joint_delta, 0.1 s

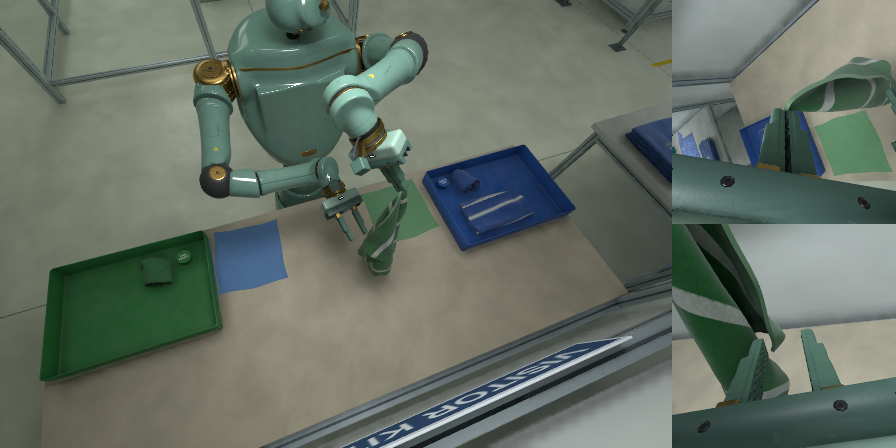R joints 86 16 -101 107 31 -98 128, 563 18 323, 95 16 -25, 17 -99 0, 34. L joints 129 -1 -102 56 132 -132 50, 582 85 561, 47 47 -75, -53 -53 -66, 2. Torso joints 402. Base. Camera 879 -190 1094, -42 19 -89, 33 94 4

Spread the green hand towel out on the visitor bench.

R504492493469485534493503 L500500500500500500501498 B500500500
